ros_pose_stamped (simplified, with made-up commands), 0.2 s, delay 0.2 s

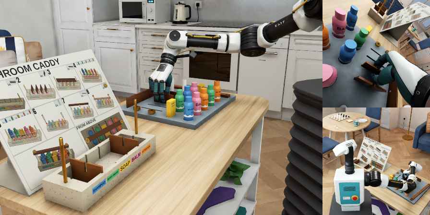R 445 -567 37, 0 0 -100, 72 69 0, 15, tips 15 31 124, 23 62 126, 6 62 125, -10 40 67, -21 39 60. Base. Camera 771 667 429, -24 -92 -32, -97 25 -1
pose: {position: {x: 0.4452, y: -0.5667, z: 0.0371}, orientation: {x: -0.391, y: -0.920, z: -0.002, w: 0.002}}
gripper: {position: 0.0155}
thumb: {thumb_x: 0.0150, thumb_y: 0.0314, thumb_z: 0.1242}
index: {index_x: 0.0233, index_y: 0.0619, index_z: 0.1257}
middle: {middle_x: 0.0059, middle_y: 0.0620, middle_z: 0.1252}
ring: {ring_x: -0.0097, ring_y: 0.0402, ring_z: 0.0666}
little: {little_x: -0.0211, little_y: 0.0389, little_z: 0.0595}
base: {forward: 0.0000, left: 0.0000, turn_left: 0.000}

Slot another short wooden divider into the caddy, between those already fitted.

pose: {position: {x: 0.4461, y: -0.5668, z: 0.0350}, orientation: {x: -0.391, y: -0.921, z: -0.001, w: 0.001}}
gripper: {position: 0.0061}
thumb: {thumb_x: 0.0150, thumb_y: 0.0364, thumb_z: 0.1242}
index: {index_x: 0.0233, index_y: 0.0558, index_z: 0.1257}
middle: {middle_x: 0.0059, middle_y: 0.0570, middle_z: 0.1252}
ring: {ring_x: -0.0098, ring_y: 0.0405, ring_z: 0.0671}
little: {little_x: -0.0208, little_y: 0.0389, little_z: 0.0595}
